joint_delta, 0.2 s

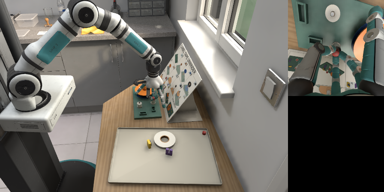R joints -30 45 92 0 43 -27, 564 293 60, 0 0 -100, 54 84 0, 12, tips 0 -13 145, 100 -32 140, 8 11 145, -9 11 146, -92 -30 144. Torso joints 651. Base. Camera 590 -693 820, -6 79 -60, 100 6 -2

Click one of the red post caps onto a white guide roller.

R499508497500496501489t500522484i501500500m488483486r511483487l499500500 B500500500
